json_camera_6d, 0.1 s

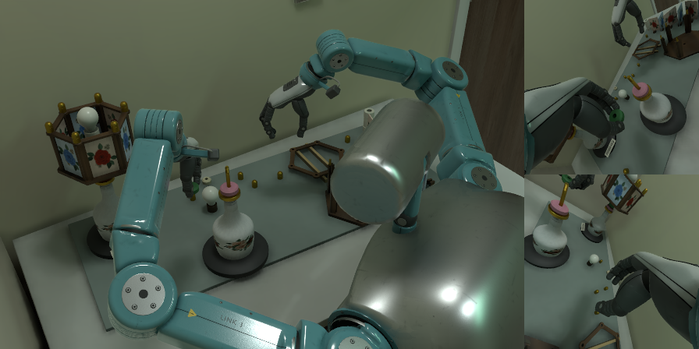R 55 -99 1313, 5 80 60, -99 -4 12, 48, tips 15 15 125, 24 79 126, 6 78 125. L -140 20 1121, 5 80 60, -3 60 -80, 23, tips 15 -27 124, 24 -64 126, 6 -65 125. Base. Camera 927, -5 -80 -60
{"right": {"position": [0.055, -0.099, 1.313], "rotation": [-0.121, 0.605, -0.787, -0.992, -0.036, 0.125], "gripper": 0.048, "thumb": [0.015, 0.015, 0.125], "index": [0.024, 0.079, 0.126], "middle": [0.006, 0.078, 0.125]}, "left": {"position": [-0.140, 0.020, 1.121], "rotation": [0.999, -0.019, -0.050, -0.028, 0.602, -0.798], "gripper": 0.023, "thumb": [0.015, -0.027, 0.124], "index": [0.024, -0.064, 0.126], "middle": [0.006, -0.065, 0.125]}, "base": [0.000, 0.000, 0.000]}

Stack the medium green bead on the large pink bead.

{"right": {"position": [0.055, -0.099, 1.313], "rotation": [-0.121, 0.604, -0.788, -0.992, -0.036, 0.124], "gripper": 0.048, "thumb": [0.015, 0.016, 0.125], "index": [0.024, 0.079, 0.126], "middle": [0.006, 0.078, 0.125]}, "left": {"position": [-0.112, -0.024, 1.107], "rotation": [0.999, -0.020, -0.051, -0.029, 0.603, -0.797], "gripper": 0.008, "thumb": [0.017, -0.041, 0.120], "index": [0.023, -0.056, 0.123], "middle": [0.006, -0.059, 0.123]}, "base": [0.000, 0.000, 0.000]}
